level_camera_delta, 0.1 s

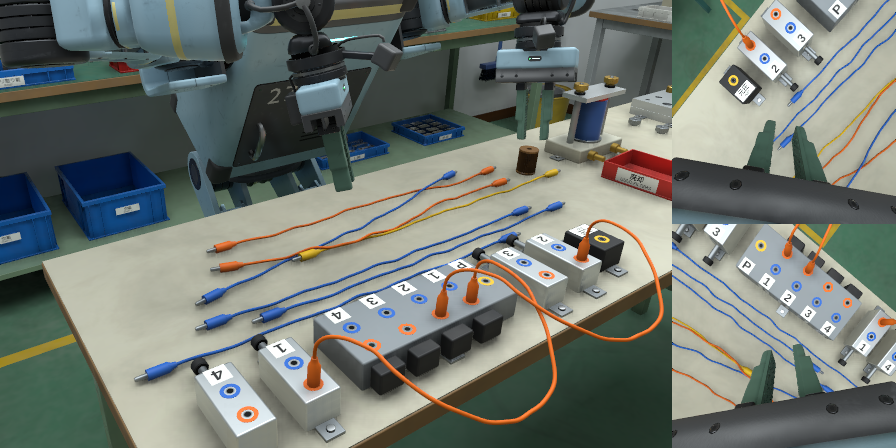R 13 298 690, 23 96 -13, -10 -11 -99, 22. L 304 303 883, 2 96 -27, -90 14 42, 22. Base. Camera 1274, 1 47 88, 100 -1 0

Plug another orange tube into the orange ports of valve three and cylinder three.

R474494521500489525500 L489493537521515488500 B500500500
